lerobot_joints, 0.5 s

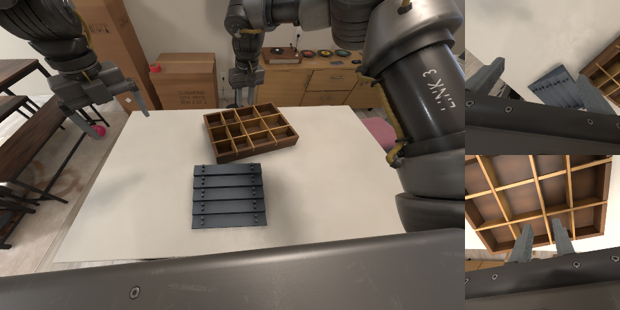R joints 118 -1 -127 64 -68 41 -39, 630 -99 181, 0 0 -100, -21 98 0, 30. L joints 146 30 -126 119 -64 39 -151, 440 240 276, 0 0 -100, 60 -80 0, 110. Torso joints 669. Base. Camera 124 -7 536, 59 -5 -80, -9 -100 0
{"right_j1.pos": 117.6, "right_j2.pos": -0.6, "right_j3.pos": -127.3, "right_j4.pos": 63.5, "right_j5.pos": -68.3, "right_j6.pos": 40.7, "right_j7.pos": -39.3, "right_grip.pos": 27, "left_j1.pos": 145.7, "left_j2.pos": 30.1, "left_j3.pos": -126.0, "left_j4.pos": 118.7, "left_j5.pos": -64.1, "left_j6.pos": 38.9, "left_j7.pos": -150.6, "left_grip.pos": 100, "t1.pos": 669.0, "forward.pos": 0.0, "left.pos": 0.0, "turn_left.pos": 0.0}

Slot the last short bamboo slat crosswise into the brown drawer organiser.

{"done": true}
